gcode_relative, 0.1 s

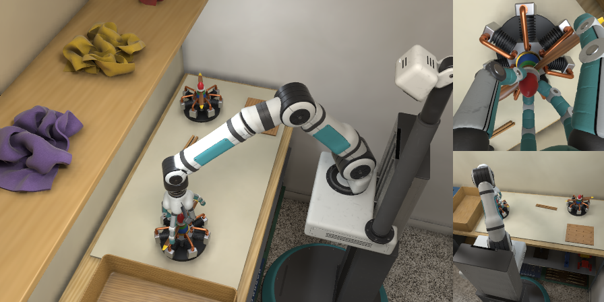R 577 266 161, 0 0 -100, 96 -27 0, 21, tips 0 -18 146, 88 -29 145, 11 15 146, -11 15 146, -90 -29 145. Base. Camera 173 1082 1487, 19 -64 -74, -96 -28 0

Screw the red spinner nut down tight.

G91 G1 X0.1 Y0.1 Z0.3 A0.0 B0.1 C-11.2 S6.6
